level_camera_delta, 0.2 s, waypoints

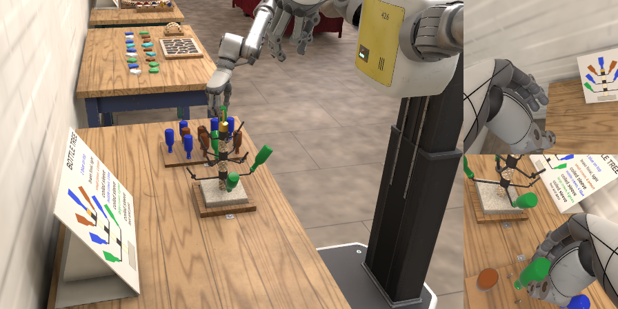R -26 639 1486, 8 100 3, -56 7 -82, 25, tips 15 29 134, 25 71 135, 6 71 135, -11 45 62. L 112 232 832, -11 99 13, 79 0 62, 39, tips 14 -23 134, 26 -78 136, 7 -78 136, -11 -43 71. Base. Camera 1577, 1 48 88, 100 -1 0

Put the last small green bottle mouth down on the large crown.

R468481463502504493485t500512497i499494499m500496499r500500499 L500500500500500500500t500500500r500499500 B500500500
